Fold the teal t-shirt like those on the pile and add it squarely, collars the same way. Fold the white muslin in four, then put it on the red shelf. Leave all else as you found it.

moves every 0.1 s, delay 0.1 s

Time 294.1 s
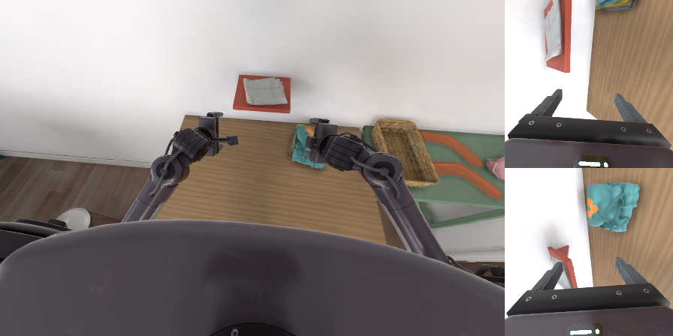C562 R549625346494567574493574433101e599609234 L471625353516564575494577436100e414617240

R500518498e500520501 L500519499e501520500
R499518498e499520501 L500518499e502520501
R500519499e500520501 L500518498e501520501
R500518499e499521501 L500518499e501521501
R500514499e495523503 L500515499e505522501
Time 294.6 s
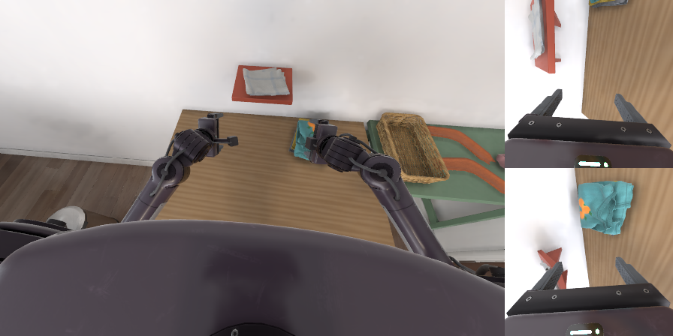C562 R549626346494566574493574433101e600608234 L471625353516564575494577436100e413616240

R500507499e493519503 L499507499e506517501
Re496509503 Le504507501
hold
hold
L500501499
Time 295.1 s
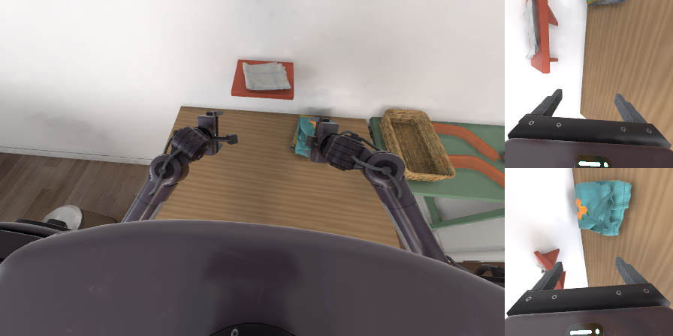C562 R549624346494566575493574433101e598611234 L471623353516564575494577436100e415618240

R500500499500500500496
R503502502499501500500 L500500499
R507505507498502500491
R512507512497503500500
R516510516496505499492
